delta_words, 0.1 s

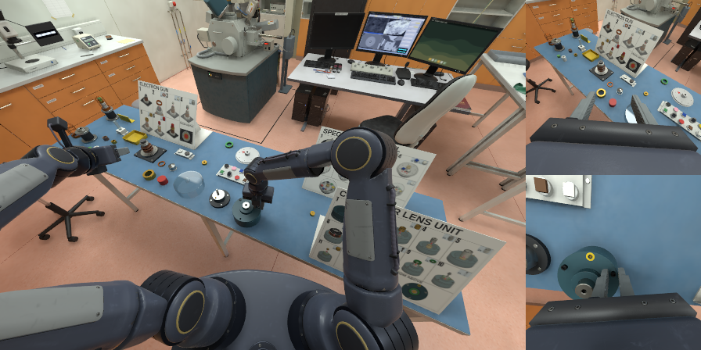R -16 660 378, 0 100 0, 98 0 -19, 17. L -473 397 418, -20 58 79, 97 0 24, 66. Base. Camera 728, 0 77 64, 100 0 0

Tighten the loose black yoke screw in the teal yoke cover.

R right 0 ccw 3 L right 0 B500500500
